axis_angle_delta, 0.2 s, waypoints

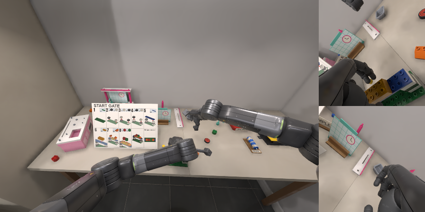R 558 -180 991, 0 0 -100, 100 9 0, 26, tips 17 18 107, 16 75 108, 6 43 74, -10 40 66, -21 39 59. L 439 -78 896, 1 17 -99, -100 2 -1, 48, tips 14 -15 124, 24 -78 125, 6 -78 125, -10 -40 63, -22 -39 56. Base. Camera 81 1 1485, 80 3 -60, 3 -100 0

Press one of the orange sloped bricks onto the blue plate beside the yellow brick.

right position: 0.0 0.0 0.0; gripper: 2.7; thumb: 0.0 0.0 0.0; index: 0.0 0.0 0.0; middle: 0.0 0.0 0.0; ring: 0.0 0.1 -0.1; little: 0.0 0.0 -0.1
left position: 0.3 1.7 4.2; rotation: 0.07 0.74 0.67 0.7; gripper: 4.8; thumb: 0.0 0.0 0.0; index: 0.0 0.1 0.0; middle: 0.0 0.0 0.0; ring: 0.0 0.0 0.2; little: 0.1 0.0 0.2
base: 0.0 0.0 0.0
